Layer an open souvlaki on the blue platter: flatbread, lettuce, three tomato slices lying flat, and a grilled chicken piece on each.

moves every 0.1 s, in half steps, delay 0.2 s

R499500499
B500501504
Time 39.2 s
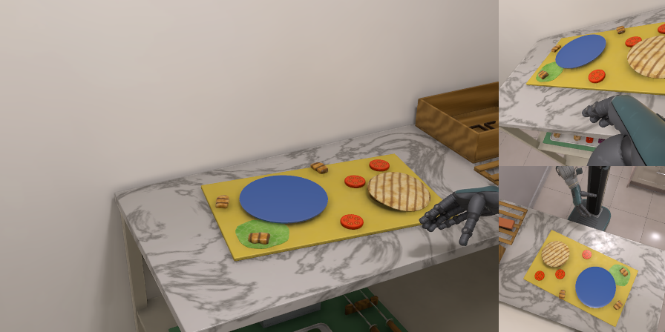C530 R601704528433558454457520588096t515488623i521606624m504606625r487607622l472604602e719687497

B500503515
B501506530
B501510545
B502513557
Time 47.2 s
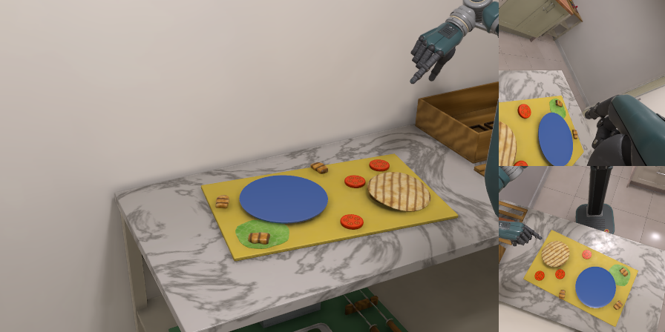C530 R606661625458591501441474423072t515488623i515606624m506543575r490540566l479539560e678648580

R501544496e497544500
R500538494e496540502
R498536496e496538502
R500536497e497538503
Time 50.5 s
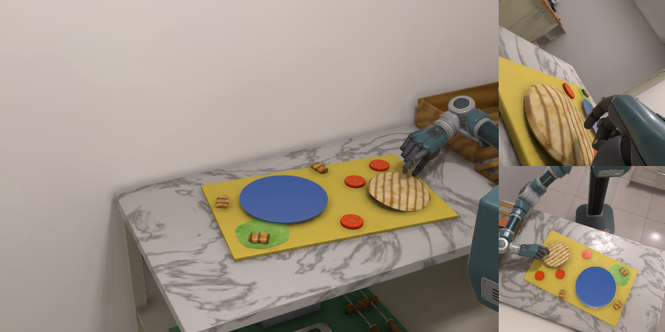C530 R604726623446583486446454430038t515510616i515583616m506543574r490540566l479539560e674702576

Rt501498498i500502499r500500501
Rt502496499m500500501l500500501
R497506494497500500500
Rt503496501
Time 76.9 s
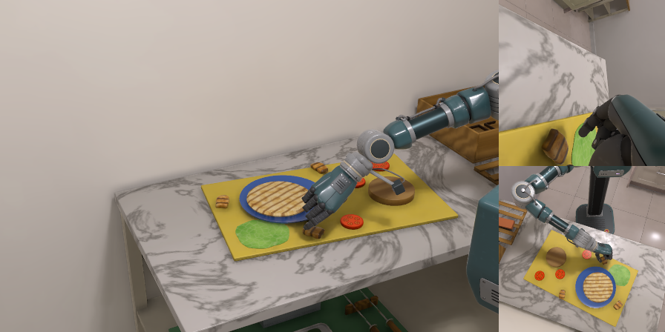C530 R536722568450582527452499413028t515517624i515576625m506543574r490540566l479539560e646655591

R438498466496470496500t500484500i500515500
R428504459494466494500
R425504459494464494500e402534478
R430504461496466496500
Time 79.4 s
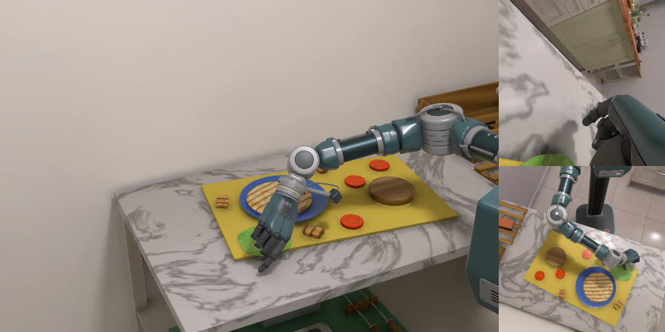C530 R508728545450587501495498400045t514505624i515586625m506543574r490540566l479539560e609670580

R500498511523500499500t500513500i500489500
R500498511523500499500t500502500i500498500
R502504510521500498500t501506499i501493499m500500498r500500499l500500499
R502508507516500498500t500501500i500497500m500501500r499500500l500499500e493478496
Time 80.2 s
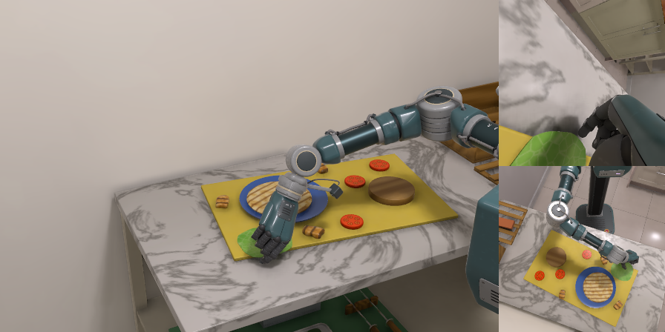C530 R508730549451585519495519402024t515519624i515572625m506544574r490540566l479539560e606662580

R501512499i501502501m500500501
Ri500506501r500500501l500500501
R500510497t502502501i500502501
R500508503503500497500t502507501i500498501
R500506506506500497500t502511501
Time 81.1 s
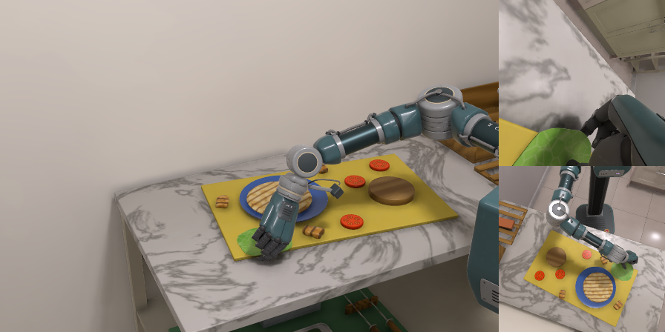C530 R508730551451584525494525403012t514528625i515566625m507544575r490540566l478539560e606660579

R502508504507500498500t501511497i501491497m500500497r500500497l501500497
Rt501511497i502489497
R500506500497500500500i501493498m500500497r500500497
R500504500492500500500t502504499i500497499m500500497r500500497l500500498
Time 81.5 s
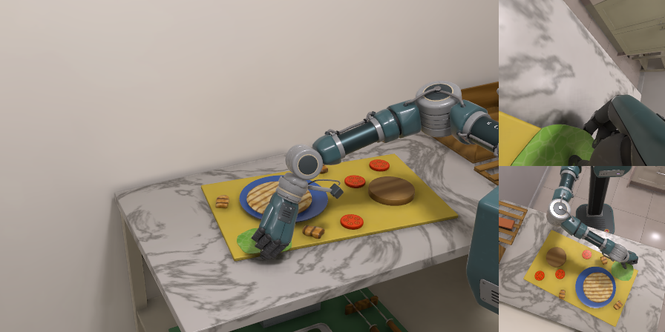C530 R508730552451582528494529405004t513533623i516561624m507544572r490540563l479539557e605658579

R501502501484500499500m500500497l500500498
R501502501482500499500m500500497r500501498l500501498
R501502501484500499500t503504499i501496499m500500497
R500502500489500500500t503503500i500496500r500501499l500501499
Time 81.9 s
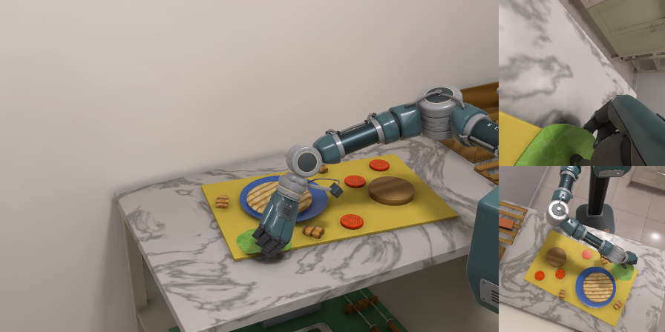C530 R509730552451585521494521402003t512534623i516562624m507544569r490540561l479540555e607662580

R499502501486500500500r500501499
R500500503483500500500t503504500
R500502506480500500500t503505499i501495498
R500502506482500502500t503505499i501494498
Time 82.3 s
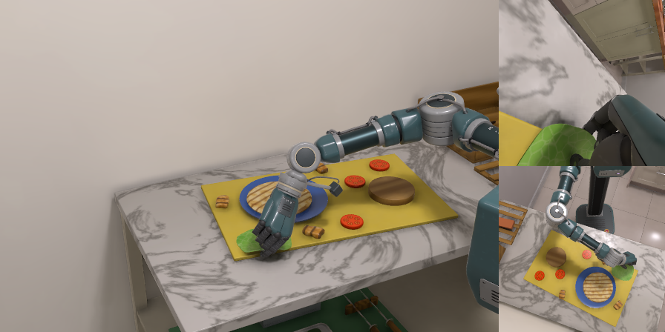C530 R509730553451586513494511401003t513535623i515561625m507544567r490541559l478541554e608666581

R502500504483500500500
R502500504486500500500
R500500506487500499500
R500498506489500500500
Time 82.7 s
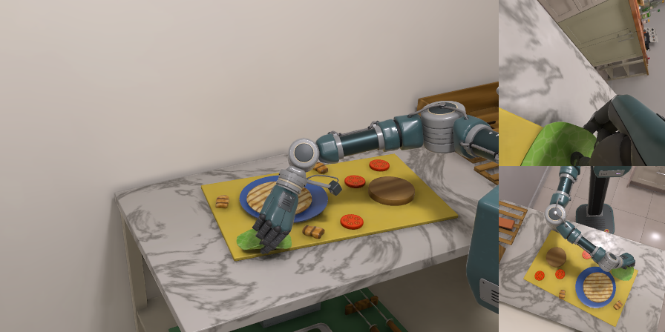C530 R509729554450587503494500400000t513537623i516559624m507544567r490541559l478541554e610671581

hold
hold
R501500499t501501500i500498500
Rt501500500i500500501m500501499r500501499l500500499
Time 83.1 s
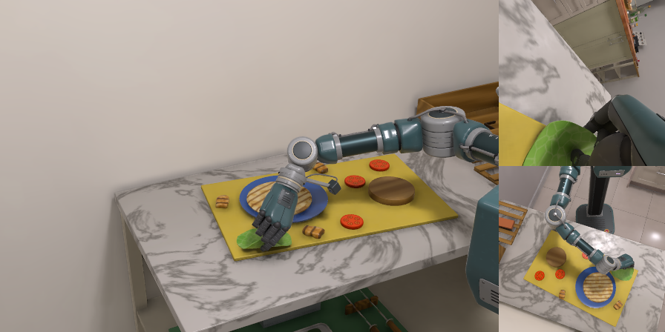C530 R508729555450586498494495400000t515540622i516556623m507544567r490541559l478541554e610673581

R501496499t501499501e500494500
R501490499e497490500
R500476500t500500501m500500501l501500500e499486501
R500462506t500501500i500499499r500499501l501500501e503482503
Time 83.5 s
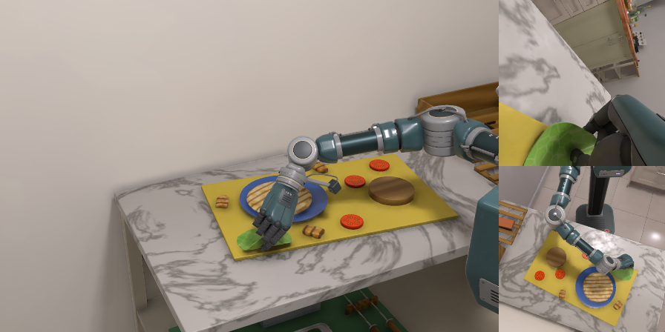C530 R509729555450587498494495400000t515539623i516557625m507545566r490542559l478541553e610672581

R502450510t500502500e504476504
R502438516i500498500e504472504
R502428521i500499500e497468503
R501420528e496464502
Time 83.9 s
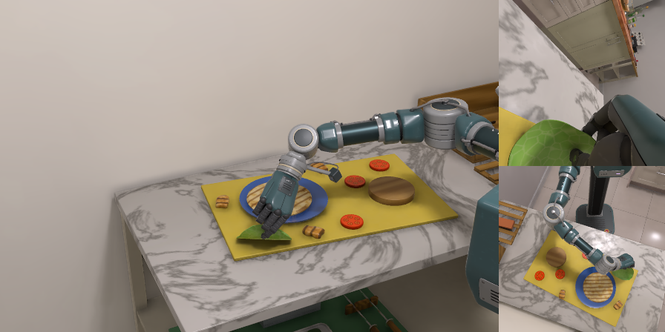C530 R509719557450586498494495400000t515540623i516556624m507544567r490541560l479541554e611667582

R501418531i500498500e497464500
R501420534
R502432527
R500452517t500503499
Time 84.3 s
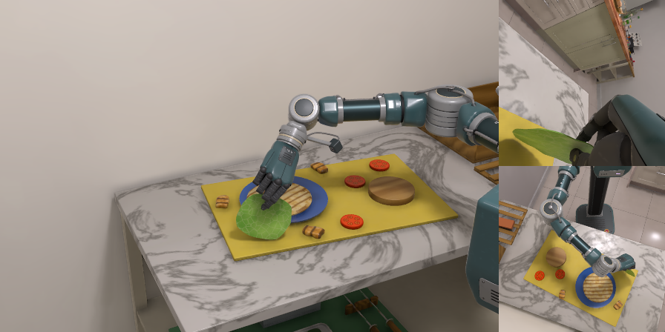C530 R509702564450586498494495400000t515540623i516555625m507544567r490541560l479541554e612659583

R499476507i500498499
R500492500
hold
hold
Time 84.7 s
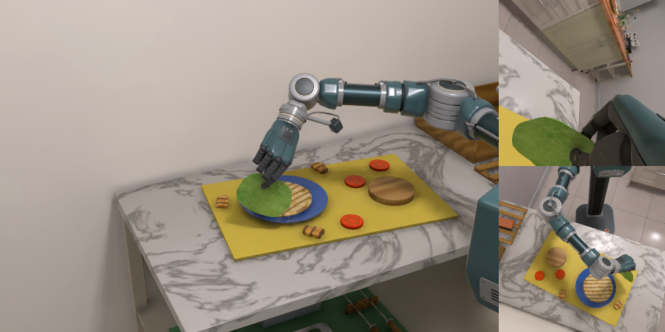C530 R509696567450586498494494400000t515540623i516555624m507545567r490541560l479541554e611657582

hold
hold
hold
hold
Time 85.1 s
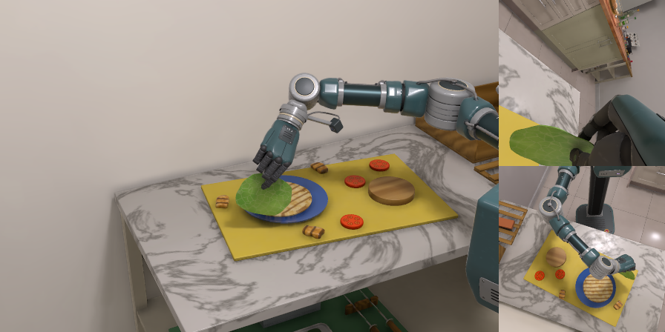C530 R509696567450586498494494400000t515540623i516555624m507545567r490541560l479541554e611657582

hold
hold
hold
hold
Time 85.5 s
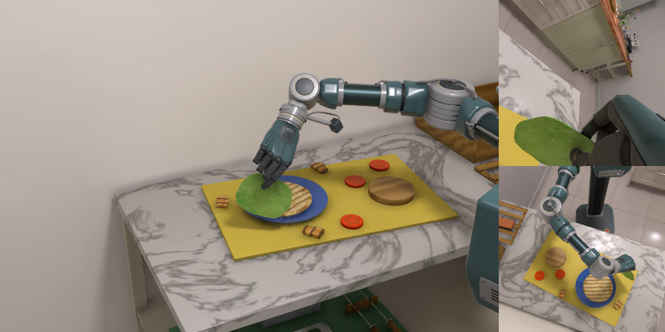C530 R509696567450586498494494400000t515540623i516555624m507545567r490541560l479541554e611657582

hold
hold
R506500514500506500500e506492503
R515500536500514500500e521492509
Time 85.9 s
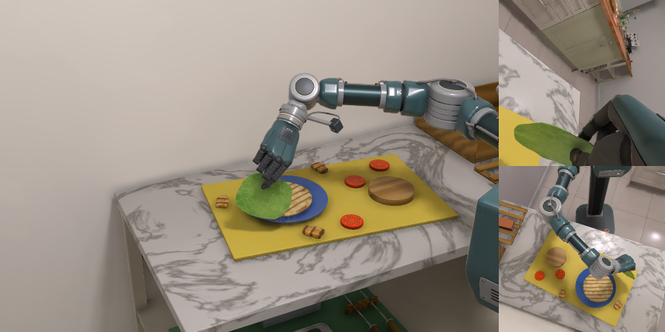C530 R509696567450586498494494400000t515540623i516555624m507545567r490541560l479541554e611657582

R527500564500524500500
R535502583500532500500
R538502597500536500500
R538502599501538499500e551500516
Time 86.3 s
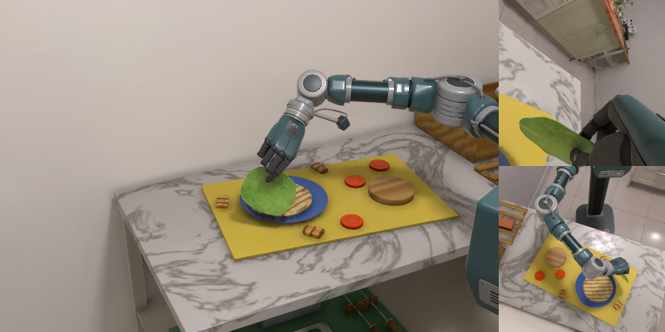C530 R514696580450586506479494402000t515540623i516555624m507545567r490541560l479541554e619656586

R538502599501538499500e546496513
R536502598501538501500e546494510
R535506591501538501500
R527512576500534500500
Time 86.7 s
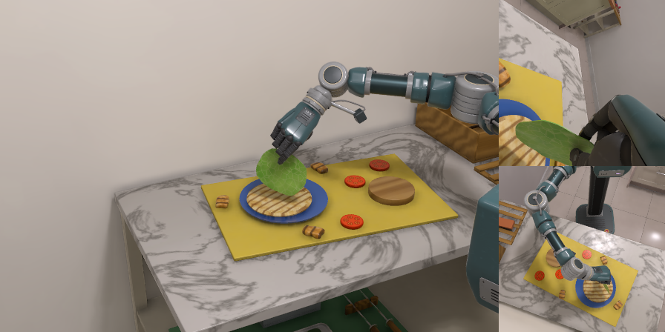C530 R522697602453586519453494412000t515540623i516555624m507545567r490541560l479541554e630655589

R509534537500522500500
R490554499
R477560469i500497499
R469554457i500498500e477520498
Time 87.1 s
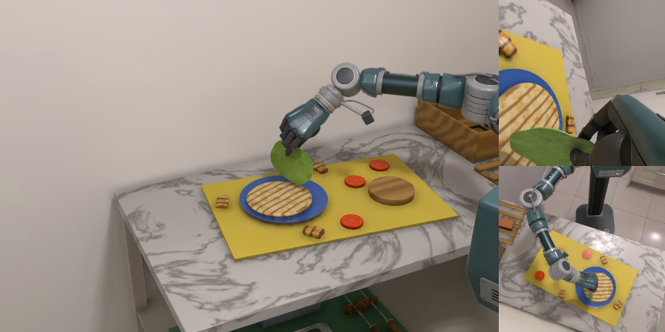C530 R525705611457586526439494421000t515540623i516555624m507545567r490541560l479541554e633658589

R468550450e474514495
R468546450
R473546458
R477542467
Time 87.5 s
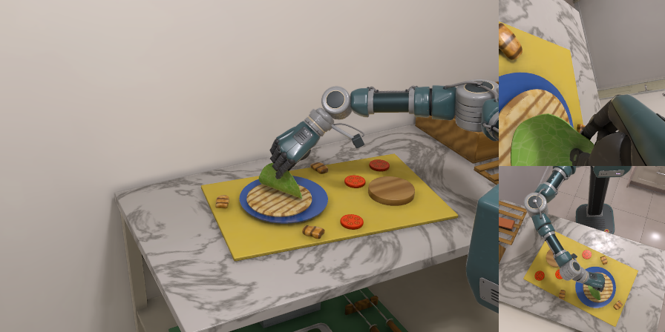C530 R518715603457586526440494421000t515540623i516555625m507545567r490541560l479541554e628662589

R484536476
R487532479
R490518482503500497500t500499500i500501499m499500502r500500501l500499501
R493506485507500496500t500492501i499507500m499499505r500498503l500500502
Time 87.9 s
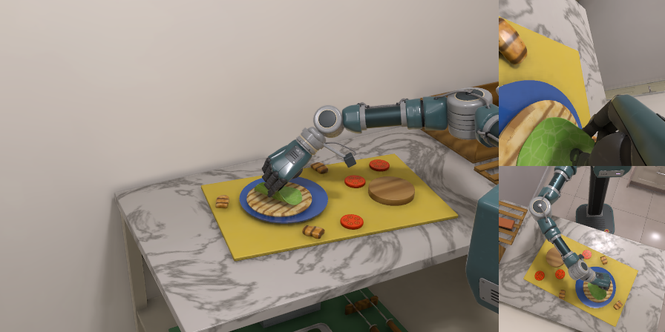C530 R514724598457586527440495421000t515540623i516555625m507545567r490541560l479541554e625666587

R496498490t500487501i499511500m500500504r500497504l500499505
R498498493t500494501i499505501m500500502
R494492489t500493500i499506500m500500502r500500502l500499503
R490486482501500499500t500493500i500506500
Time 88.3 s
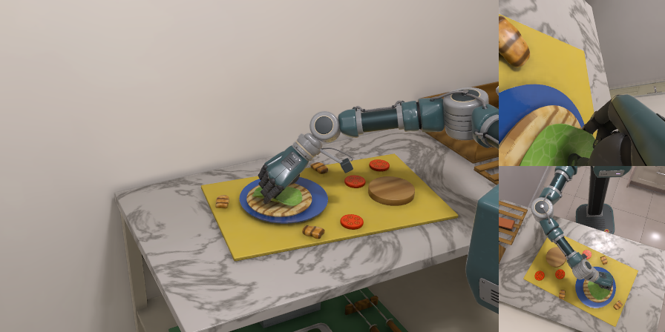C530 R513724596459586529440498420009t515530624i515563625m506544571r490539563l479540558e623665587

R490472482m500500502r500501501e486478498
R493462487t500496500m500500502r500501501e493474499
R497460492r500501501
R500468494r500501501
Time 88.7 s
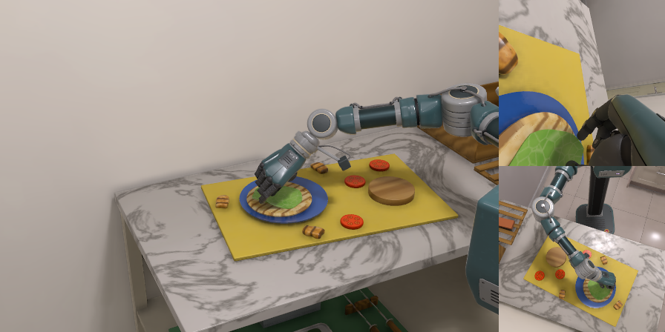C530 R511719594459587529439499420018t515524624i516569625m506544573r490540565l478539559e622661587

R500482497
hold
hold
hold
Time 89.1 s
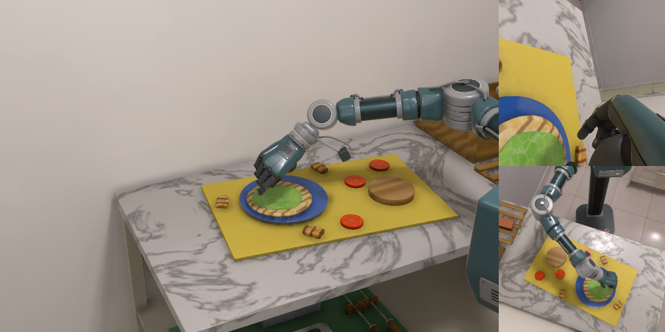C530 R511715593459587529440499420018t515524624i515569625m506544574r491540566l478539559e622659587

R519500507500504500500t500497500i499503500
R539500517499510499500
R566498535499516499500e560486515
R582498545497520497500i500501500
R595498551497522497500
